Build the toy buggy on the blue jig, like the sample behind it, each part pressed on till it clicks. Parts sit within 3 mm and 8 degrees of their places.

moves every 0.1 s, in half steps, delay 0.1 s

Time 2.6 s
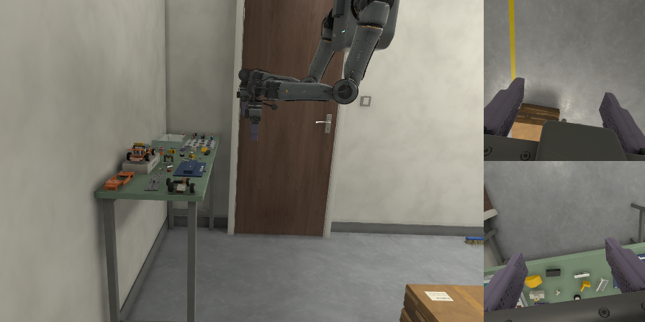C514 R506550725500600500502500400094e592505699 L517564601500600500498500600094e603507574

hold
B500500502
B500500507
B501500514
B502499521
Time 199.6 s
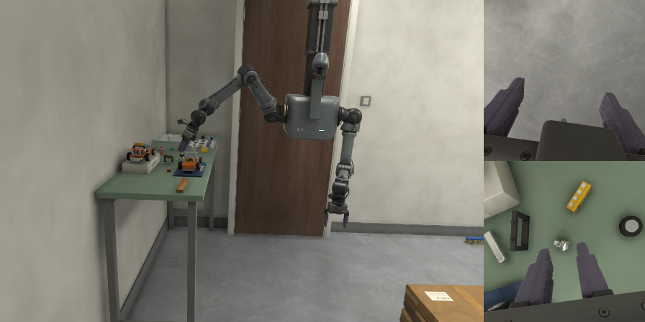C514 R418605703453588492505512599031e508493709 L636688651500600500400500503094e667633736

R509500518485444519500
R509498520485446525500
R509498518485446529500
R509498518486448533500e443510559
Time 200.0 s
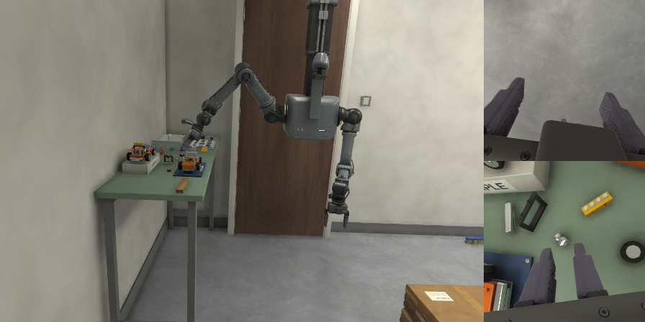C514 R420604707448576462461519590025e501492718 L636688651500600500400500503094e667633736

R507498520486452537500e435520565
R507500520488456539500e431538559
R509504518490460539500e432558537
R506510510490468537500e436566533
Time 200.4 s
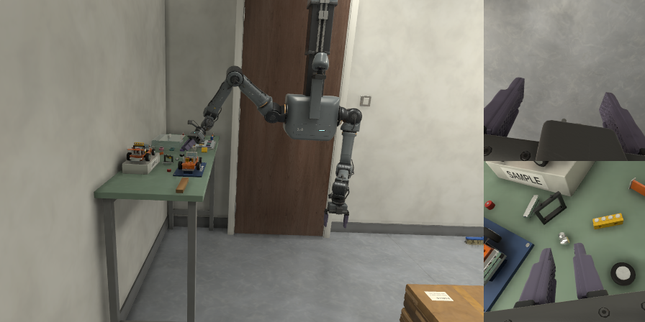C514 R422604711446557438430510570025e486500730 L636689652500600500400500503094e667632736

R500516504492476532500
R494522492495484520500
R487522485496492510500
R491514486498496504500
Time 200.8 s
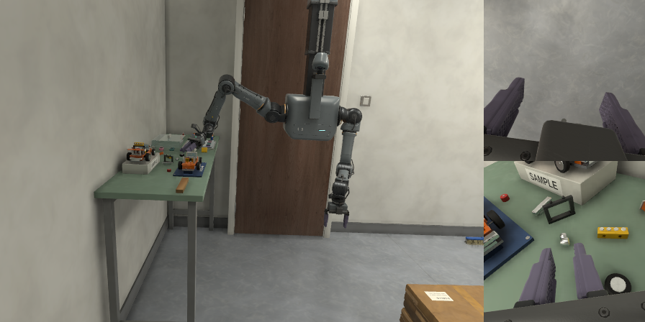C514 R420608710446544429421500561025e478511736 L636689652500600500400500503094e668632736

hold
hold
R500500500
R498502498
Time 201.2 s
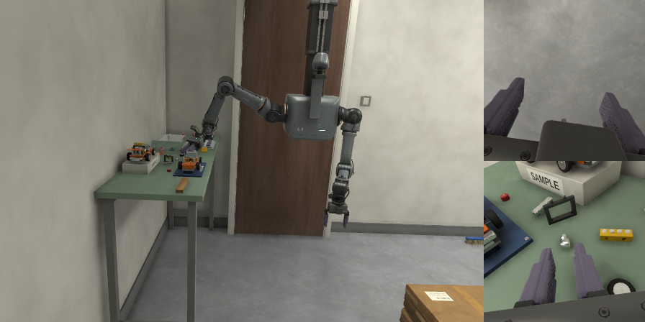C514 R420609710446544428420500560025e477512737 L636688652500600500400500503094e668632736

R491506486
R483514477500502500500
R479516473
R479516471500502500500
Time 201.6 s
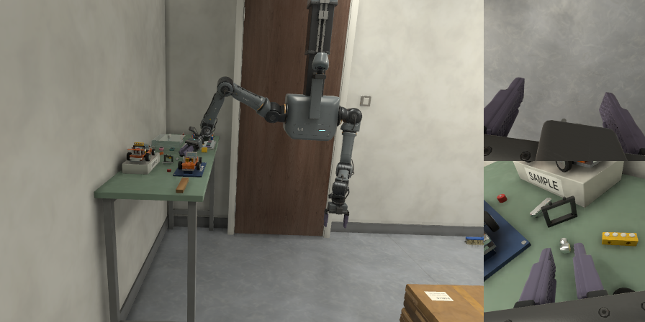C514 R417612705445544429421500561025e476513736 L636688651500600500400500503094e668632736

R481516475
R485514479
R489510482
R491508486
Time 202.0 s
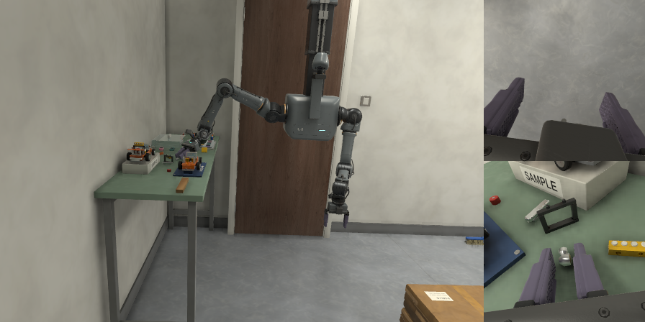C514 R413615700445544429421500561025e476515736 L636688652500600500400500503094e668632736

hold
hold
R500500500500500500475
hold
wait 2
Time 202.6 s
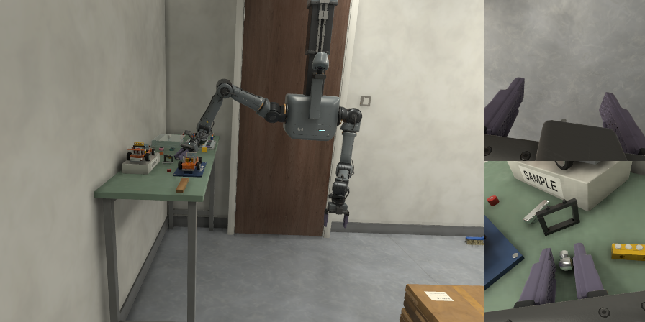C514 R413615699445544429421500561025e475515736 L636688652500600500400500503094e668632736

hold
hold
hold
hold
R500478500
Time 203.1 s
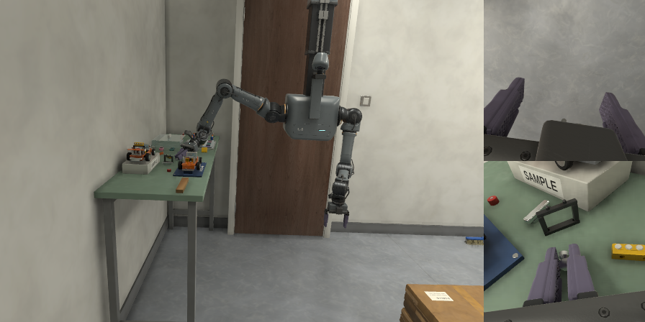C514 R413615699445544429421500561013e475515736 L636688651500600500400500503094e668632736

R500456500500500498500
R504436494503502488500
R509430486509504474500e561422467
R517444477514508457500
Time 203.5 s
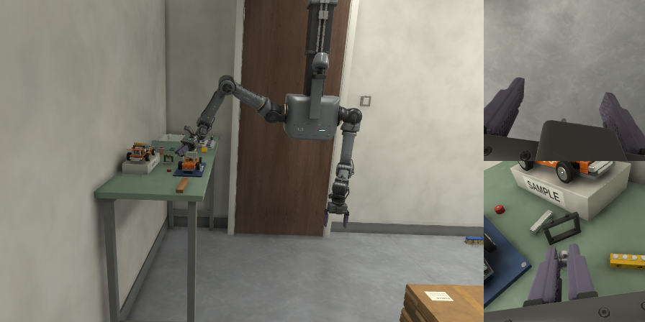C514 R413605699448549430422504562013e484503731 L636689652500600500400500503094e668632736

R523462473517514445500
R525478471521518441500
R527486471525520441500
R527488473527522443500
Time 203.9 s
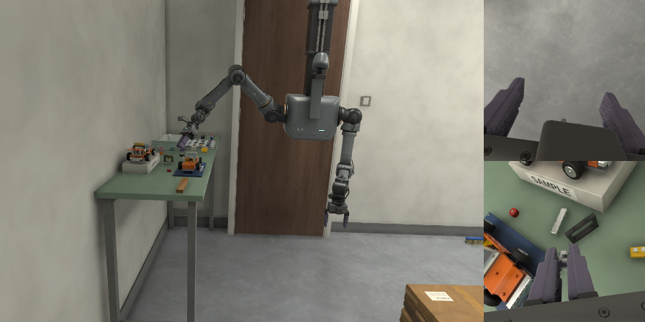C514 R418597692467576444435525572013e496493723 L636688651500600500400500503094e668632736

R529488473527522443500
R529490475529524445500e486508509
R529488475533524446500
R529486475536526450500
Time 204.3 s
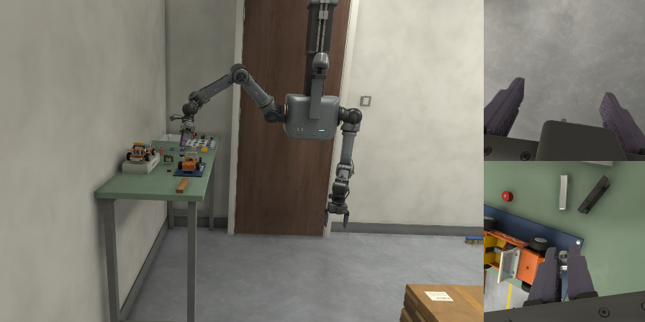C514 R424594686496594466462530588013e495495723 L636688651500600500400500503094e668632736

R529488477538526452500
R527494479538524456500
R525504481536522462500
R521522485529518471500
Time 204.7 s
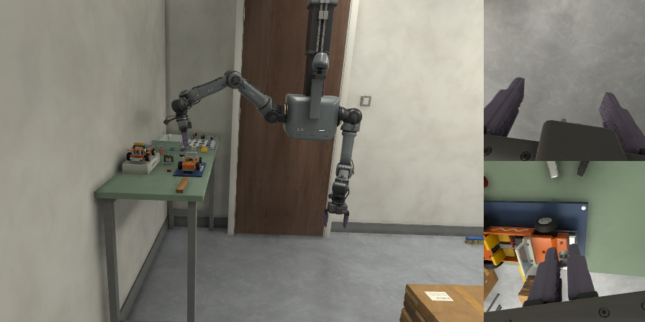C514 R430592681526596491488512599013e483507726 L636688651500600500400500503094e668632736

R516538489521514479500
R508542496511508487500
R502536500
R500522500
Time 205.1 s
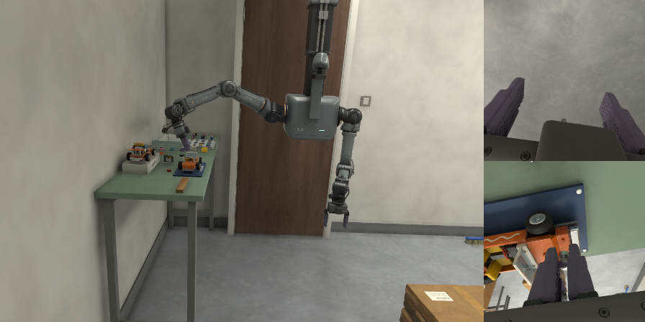C514 R433600679539592501498500600013e478517725 L636688651500600500400500503094e668632736

hold
hold
hold
R500502500
R502506500
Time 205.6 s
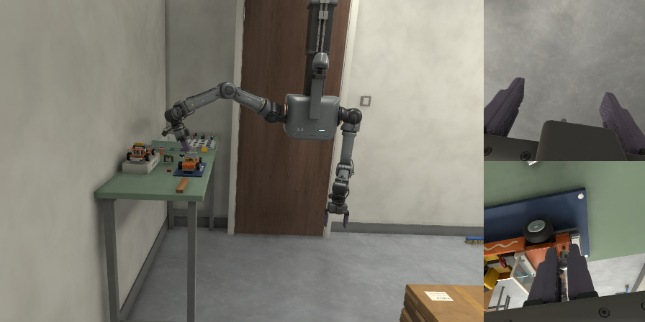C514 R433602679538592500498500600013e478518725 L636688651500600500400500503094e668632736

R502508500
R500510500
R500510500
R500510500500500502500
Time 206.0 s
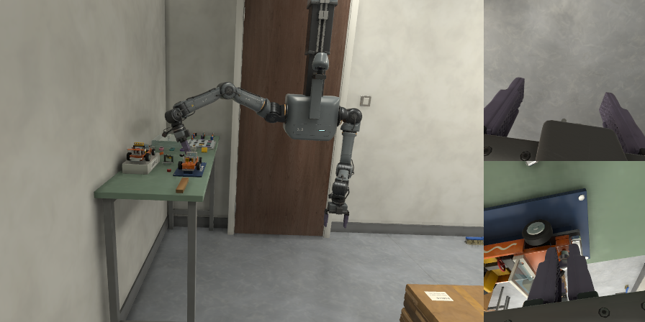C514 R433604679539592501498500600013e478518725 L636688651500600500400500503094e668632736

hold
hold
R502510502502500500500
R502518506
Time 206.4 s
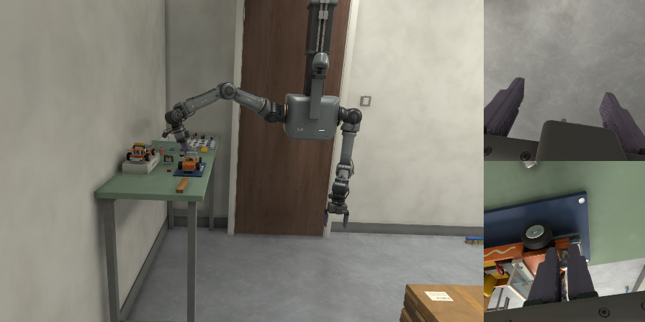C514 R433604679538593501498500600013e479518724 L636688652500600500400500503094e668632736

R504524508
R504530510502502504500
R504530510
R504532510
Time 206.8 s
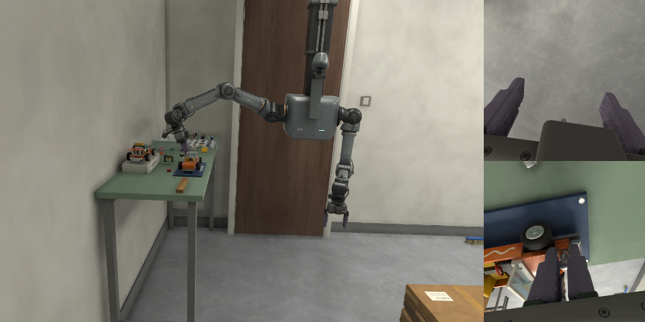C514 R433604679538593502497500600013e479518724 L635689651500600500400500503094e668632736

hold
hold
R504522506502502502500
R502514504500502502500
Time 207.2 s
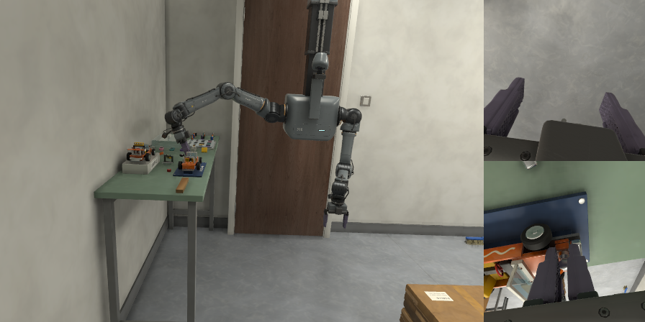C514 R433605679538592501497500600013e478519724 L635689651500600500400500503094e668632736

R502506502
R500500500500500500510
R500500500500500500506
hold
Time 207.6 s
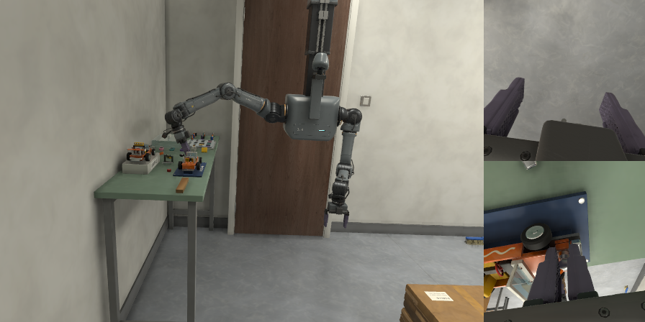C514 R433604679538592501498500600013e478519724 L636688651500600500400500503094e668633736

hold
R498496500
R492478500
R484458503500498500500
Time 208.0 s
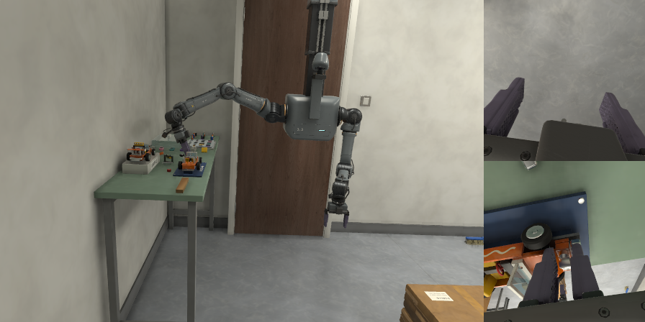C514 R432602679538593501498500600019e478518725 L636688651500600500400500503094e668632736

R473450525496492506500
R469456554493484512521
R468478580493474518500
R467500596491468522500
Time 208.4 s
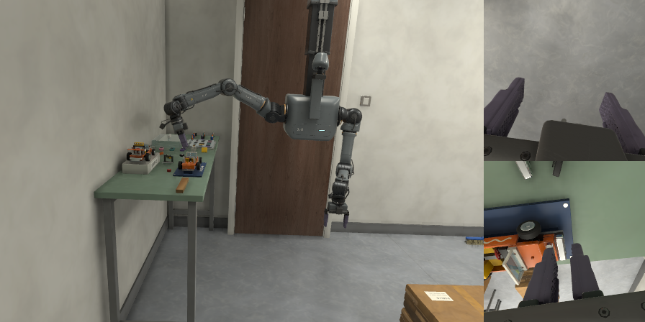C514 R426594690529596501485503599019e481510728 L636688652500600500400500503094e667632736

R467506602491468524500
R467506604493468524500
R469508600495468522500
R470510592497470522500
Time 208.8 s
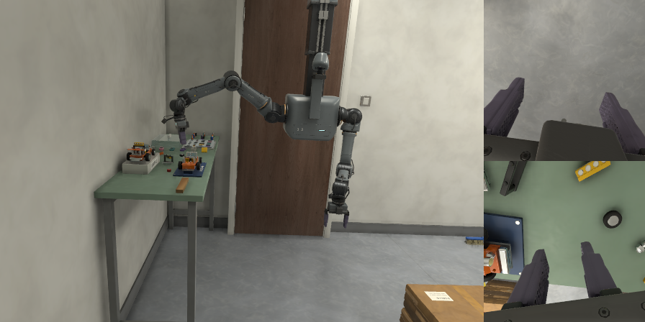C514 R419595712511599500461504592040e488503723 L636688651500600500400500503094e668632736

R474520575499476518500
R481528557501482514500
R490536535500488508500
R497536514
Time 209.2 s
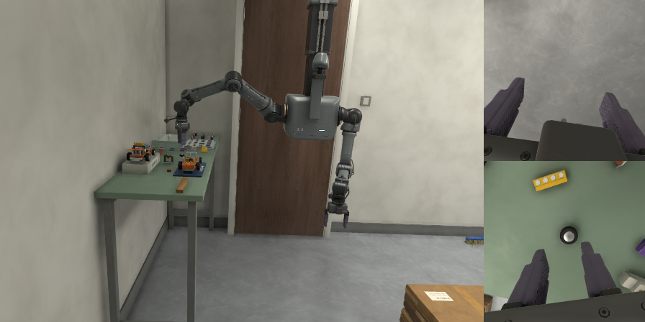C514 R415601725500600500447500585040e488506719 L636688652500600500400500503094e668632736

R498524502
R500508500
hold
R500500500
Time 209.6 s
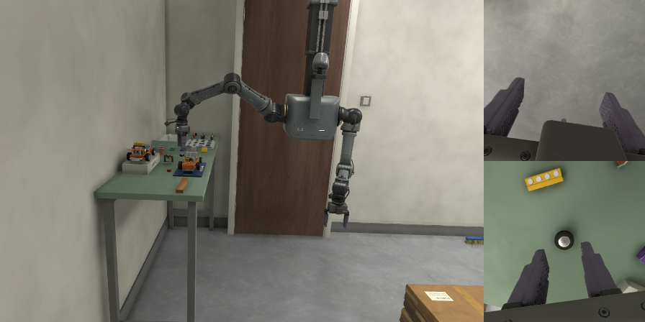C514 R415604726500600500447500585040e487507719 L636688651500600500400500503094e668632736

R500502500
R500516500
R500532500
R502540500
R502540500
